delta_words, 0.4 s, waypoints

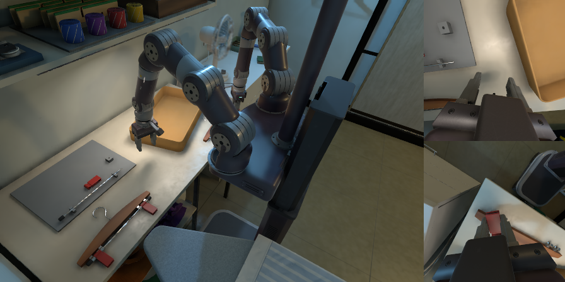R 196 808 1173, 0 100 1, 20 1 -98, 27. L -221 765 794, -4 100 3, 76 2 65, 58. Base. Camera 1678, 5 67 74, 100 -8 0

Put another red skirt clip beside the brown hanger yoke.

R right 22 down 4 near 23 cw 36 close 27 L left 85 down 21 near 70 tipnear 1 cw 33 tipright 1 B500500500
